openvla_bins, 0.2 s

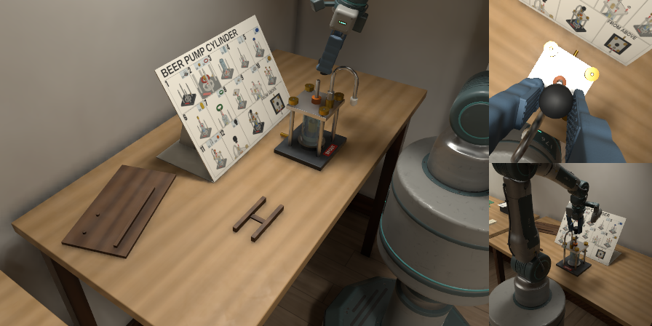R 199 -242 1024, -22 71 67, 34 -59 74, 31. Base. Camera 695, 0 -78 -62

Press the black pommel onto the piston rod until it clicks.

128 128 128 128 128 128 62 128 128 128
